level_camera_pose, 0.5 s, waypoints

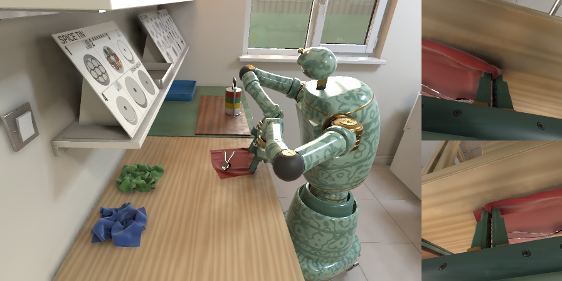R 209 653 1139, -42 91 1, -7 -1 -100, 4. L 191 650 967, -32 95 1, -1 1 -100, 5. Base. Camera 676, 1 47 88, 100 -2 0
R552663535458591501493499400004 L548662492468595501499501400005 B500500500

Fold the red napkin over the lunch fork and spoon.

R552663535458591502493499400019 L548663491468595501499501400021
